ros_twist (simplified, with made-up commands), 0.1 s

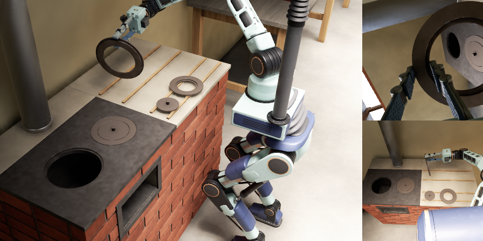R 584 215 1072, -4 99 -15, 1 -15 -99, 35. Base. Camera -368 1513 1923, 36 -70 -62, -88 -47 1

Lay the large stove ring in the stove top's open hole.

twist: {linear: {x: -0.115, y: 0.213, z: -0.012}, angular: {x: 0.02, y: 0.02, z: 0.14}}
gripper: {position: 0.025}
cmd_vel: {linear: {x: 0.000, y: 0.000}, angular: {z: 0.00}}
